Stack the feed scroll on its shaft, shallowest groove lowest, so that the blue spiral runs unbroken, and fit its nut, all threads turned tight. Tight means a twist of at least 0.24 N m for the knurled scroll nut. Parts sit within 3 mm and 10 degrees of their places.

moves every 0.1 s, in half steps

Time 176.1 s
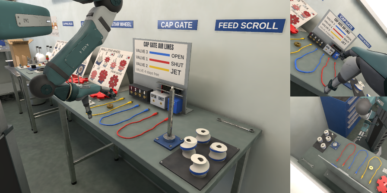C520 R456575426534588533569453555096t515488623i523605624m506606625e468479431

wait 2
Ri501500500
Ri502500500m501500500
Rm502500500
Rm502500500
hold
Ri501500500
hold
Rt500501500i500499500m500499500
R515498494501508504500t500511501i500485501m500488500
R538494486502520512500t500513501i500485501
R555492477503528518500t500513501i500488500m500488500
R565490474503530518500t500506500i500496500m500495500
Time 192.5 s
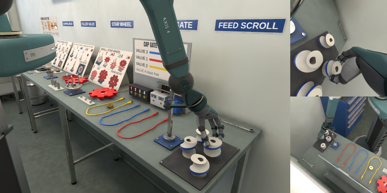C520 R556586387521589460576511564045t516516624i523575625m506577625e487456384

R484406527498492500500
R474408530498492500500
R467408535498490500500
R461410536498490500500
R459414537498490500500t499516498m500491498
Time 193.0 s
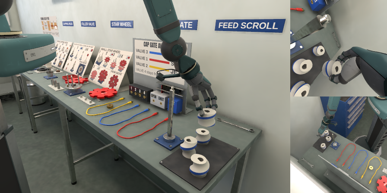C520 R550562396525588460571511570045t516516624i523575625m506577625e476434387

R457416539498488500500
R456418541498488502500
R452418542498488502500
R448424543498486500500
R444430543498486500500
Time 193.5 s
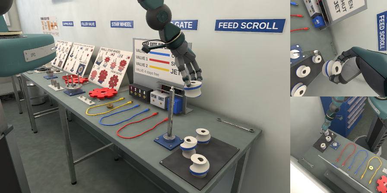C520 R538541406530588462563512577045t515516625i523575625m506577625e460416390

R440452544498486500500
R442474541498486500500
R451494534498488500500
R461504524498490500500t500516497i500494499
R478504514
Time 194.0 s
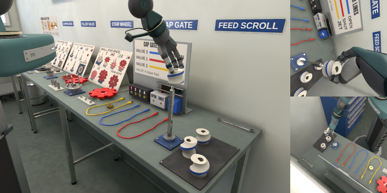C520 R525535416534587464553514584045t515516625i524575625m506577625e450409393

R493502505
R498500502500500502500
hold
R500500500
R500502500
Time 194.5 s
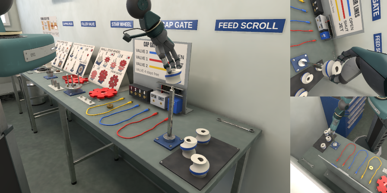C520 R524535417534587464552514584045t515516624i524575625m506577625e450409393

R500516498500502502500
R499530496501504506500
R501534496
R502528498500502502500
R500522498
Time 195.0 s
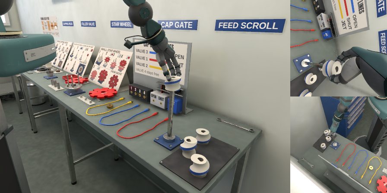C520 R524542416531588464554515583045t515516624i524575625m506577625e454412394

R500520498
R500522498
R500528498
R499536496500498498500
R499546496499496494500
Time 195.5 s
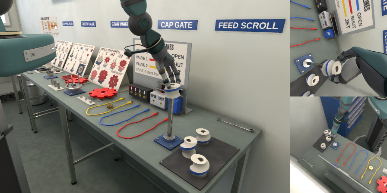C520 R524550416532588464554515583044t514517624i524575625m506577625e459417396

R498564498499496492500
R498582498499494492500
R500594498498494490500t503514498m500490497
R498600498498494490500
R498602498499496492500
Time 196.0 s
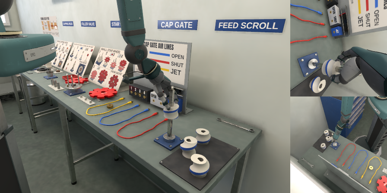C520 R524571416540584464550512586044t513518624i524576625m507578626e472433401

R500602500
R500590500
R500578500t504514498m499489497
R500558500
R500540500
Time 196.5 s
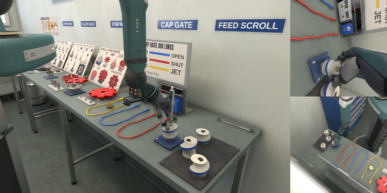C520 R524591416541584464550512586044t514518624i525576625m506578626e481452404

R500522500
hold
hold
Rt503511499i499494500m500492498
Rt501504500i500498500m500497500
Rt500499500i500501500m500501500
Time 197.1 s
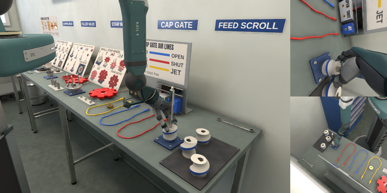C520 R524592415541584464550512586045t514517624i524576625m506578626e482455404

Rt500497500i500503500m500503500
Rt500496500i500505500m500505500
Rt501488500i500513500m500512499
Rt502489500i500510500m500509499
Rt501493500m500505499
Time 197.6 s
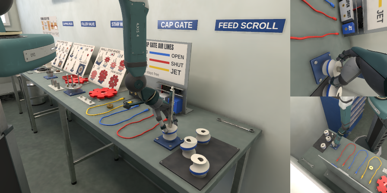C520 R524593415541584465550512586068t514506624i524588625m506589625e482455404

Rt501498500
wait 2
R500498502500500500500i499500500
R499494504500500502500
R488486516501502508500
R481478531502502516500
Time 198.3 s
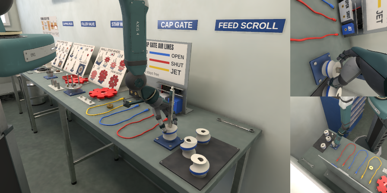C520 R523591417539585465550512586071t515504624i524589625m506590625e481453405

R486472555504506526500
R503470572503510532500
R535474571501514534500
R564482557499520535500
R581488526499526531500
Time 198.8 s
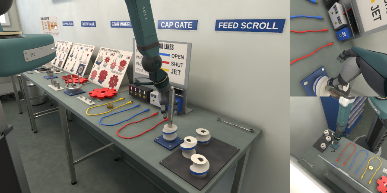C520 R527585432511593464554525581071t515504624i523589625m506590625e477448410

R584492493498528527500
R584492467498530525500
R583494451497532523500
R582494443497532521500
R578496439497530521500
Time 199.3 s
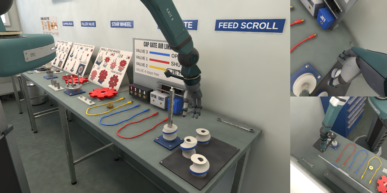C520 R548583424481591463567540563071t515504624i523589625m506590625e484460403

R570496445497526519500
R558498455498522514500
R534498472
R512498488500504502500
hold
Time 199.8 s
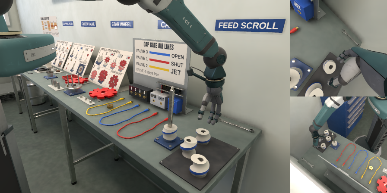C520 R559583414465587466571548551071t515504624i523589625m506590625e488473397

hold
R500530500
R498556500
R498566500
R500556500
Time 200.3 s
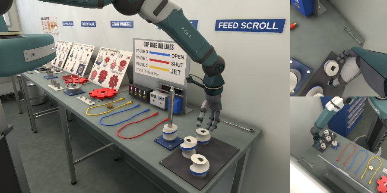C520 R559591414465587466571548551071t515504624i523589625m506590625e488481397

R496544499
R493530497
R495514497
hold
hold
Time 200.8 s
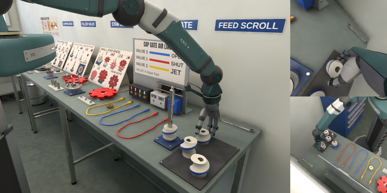C520 R558598414465587466571548551071t515504624i523589625m506590625e488487396

R500500500
Rt500506500i500493500m500494500
Rt500512500i500487500m500488500
Rt500512500i500488500m500488500
Rt500501500i500489500m500488500
Rt500503500i500501500m500501500
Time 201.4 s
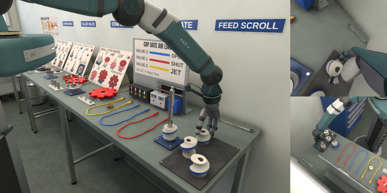C520 R558598414465587466571548551055t515509624i524578625m506579625e488487396

Rt500506500i500501500m500502500
R500502500500504500500
R502502498502516500500t501507500i500498500m500498500
R502504498504528501500
R501504496504536501500
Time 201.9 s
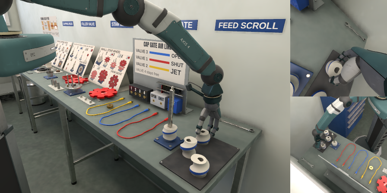C520 R558598414462588471576548544053t514511624i524578625m506580626e488487396

R501504496504538501500t501507500i500498500
R502502498504538501500m500498500
R502504498506538501500i500498500
R501504496506538501500m500497499
R501504496506538501500t502507499i500498499
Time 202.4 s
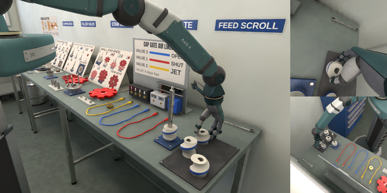C520 R558598413453588489586548519051t513512624i524577626m506579626e488487394

R499504496506538499500
R499504496506538499500
R499502496506538499500i500499500
R499504496506538499500
R499504496506538499500
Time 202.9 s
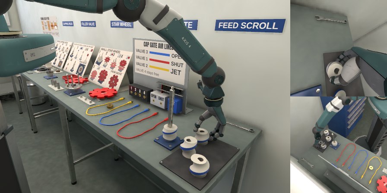C520 R558598413453588509587548493050t513513624i524576625m506578625e489484393

R499504496506538499500m500498500
R499504496506538499500i500499500
R499504494508538497500t502507500
R499504494508538497500
R497504496508538497500
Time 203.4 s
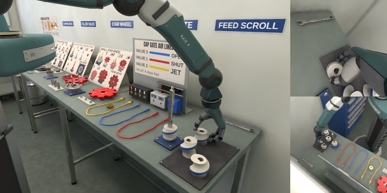C520 R558598413460587529581548467049t513513624i524576625m506578625e489480392

R497504496507538495500
R497504494509538495500i500498500
R497504494509538495500
R497504494509536493500
R497504496511534490500m500498500
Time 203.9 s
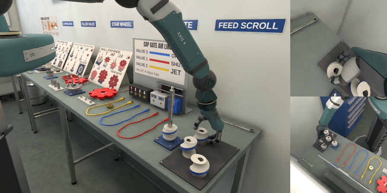C520 R558598413476586546569548446049t513513624i524575625m506578625e489475391

R495504497511532490500
R497506496507522495500t502507500m500498500
hold
hold
R500504498m500498499
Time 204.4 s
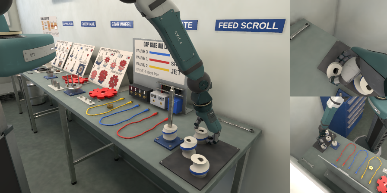C520 R558598413487584553562548438049t514513624i524575625m506577625e489472391

hold
hold
R499504496505514493500
R495506495512528486500
R493506493516534483500
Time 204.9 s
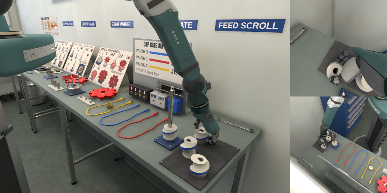C520 R557598413499581558557548433048t514513624i524575625m506577625e489471391

R493506493516532483500
R497506494510520488500
hold
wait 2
Rt500504500i499502500m500501500
Rt500497501i500509501m500507501
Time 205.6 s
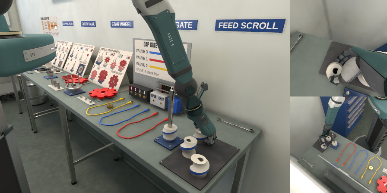C520 R557598413512577562552549430048t515513624i524575625m506577625e488469391

Rt500493500i500512500m500511500
Rt500493500i500510500m500509500
Rt500495500
Rt500497500
hold
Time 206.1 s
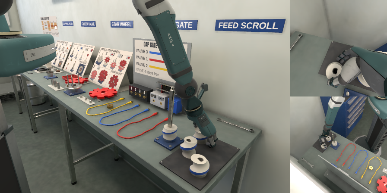C520 R557599413511578562552549430069t515504625i524588625m506588625e489469391

hold
R500496500t500501500
R500492500500498498500
R502482498496488490500
R502474498491478483500t500501500
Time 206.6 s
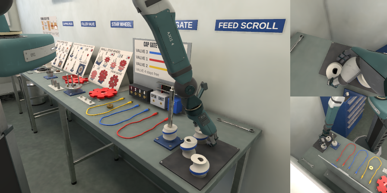C520 R557597412512578562555547431068t515504625i524588625m506588625e488468391

R502468498488472478500
R500468500488472476500
R499470504486472476500
R495472507486472478500
R494472511484472478500
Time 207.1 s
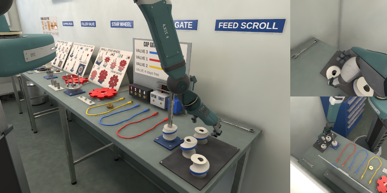C520 R557589412513582555579525444068t515505624i524588625m506588625e487461391

R492476513487474480500
R494486511492484487500
R497494507
hold
hold
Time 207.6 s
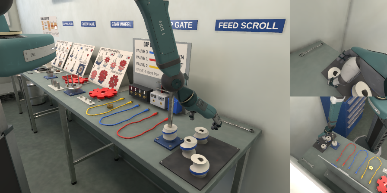C520 R556586414515585551587513453068t515505624i524588625m506588625e486458392

R500530500
R502560500t500505500i500498500m500498500
R502568500t500500499i500501500m500500501
R502558498500500500500t500504500i500498500m500498500
R498542498t500499500i500499500m501500500
